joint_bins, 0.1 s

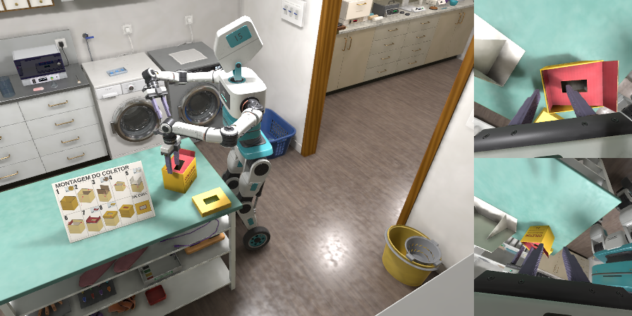R joints 79 32 -56 80 -68 92 110, 497 -58 260, -16 66 -73, -88 -42 -20, 50. L joints 99 48 -95 85 -84 92 -2, 522 295 153, 1 0 -100, -62 -78 0, 68. Torso joints 390. Base. Camera 687 1789 1348, -26 -75 -61, -95 32 1

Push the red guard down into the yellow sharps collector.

128 128 128 128 128 128 128 99 125 128 127 128 126 125 128 136 128 128 128 128
